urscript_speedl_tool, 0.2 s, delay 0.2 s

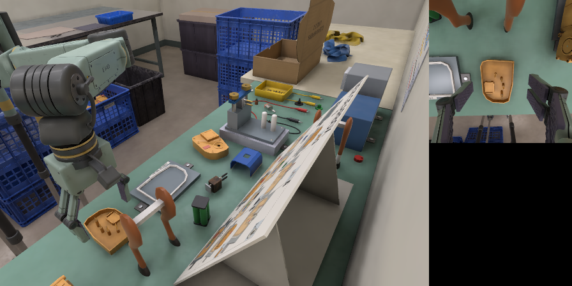R -222 387 326, -1 100 0, -59 0 -81, 90. Base. Camera 461, -2 58 81, 100 3 0

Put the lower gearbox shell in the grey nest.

speedl(in_tool([-0.001, 0.004, 0.000, 0.00, 0.00, 0.00]), a=5)
rq_move(64)
set_base([0.000, 0.000, 0.00])
